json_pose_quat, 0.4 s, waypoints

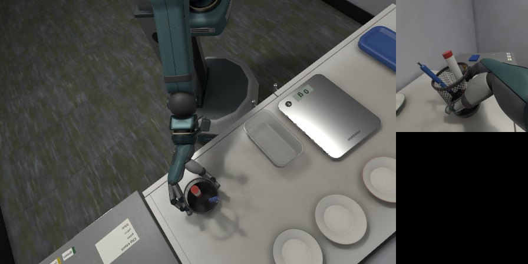R 171 -708 67, 60 -55 -58, -64 -77 6, 75, tips 15 1 126, 21 93 128, 4 89 125. Camera 301 -777 671, -25 36 -90, 97 16 -20
{"arm": {"position": [0.171, -0.708, 0.067], "rotation": [0.180, 0.841, -0.291, 0.419], "gripper": 0.075, "thumb": [0.015, 0.001, 0.126], "index": [0.021, 0.093, 0.128], "middle": [0.004, 0.089, 0.125]}}

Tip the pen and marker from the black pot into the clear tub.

{"arm": {"position": [0.192, -0.695, 0.095], "rotation": [0.153, 0.933, -0.174, 0.275], "gripper": 0.059, "thumb": [0.016, 0.023, 0.127], "index": [0.021, 0.082, 0.129], "middle": [0.004, 0.077, 0.123]}}
